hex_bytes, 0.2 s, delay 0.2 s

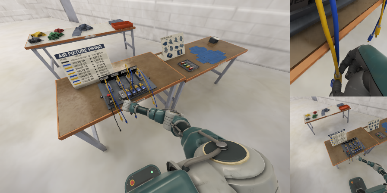R -99 771 445, -18 98 -9, 65 19 74, 5, tips 18 31 106, 18 60 108, 6 43 74, -10 40 66, -21 39 60. Base. Head -23 50. Camera 1562, 0 77 63, 100 0 0

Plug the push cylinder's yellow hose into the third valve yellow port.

800800800800800800FF480B8AB7A182376E78A8017FF7E480180D7EF7FA8087F0800800800800800
